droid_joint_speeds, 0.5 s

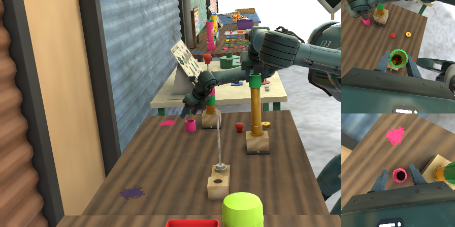R joints 66 30 -70 78 -150 88 84, 634 -256 797, 47 -39 -79, -65 -76 -1, 58. L joints 112 37 -94 125 -75 50 6, 348 -26 994, 10 -61 -79, -99 -13 -2, 43. Torso joints 291. Base. Camera 362 1486 1339, 19 -94 -29, -98 -17 -10

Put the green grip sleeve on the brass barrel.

[0.00, 0.00, 0.00, 0.00, 0.00, 0.00, 0.00, 0.47, -0.09, 0.00, -0.10, 0.05, -0.19, -0.10, 0.06, 0.69, 0.000, 0.000, 0.000, 0.000]
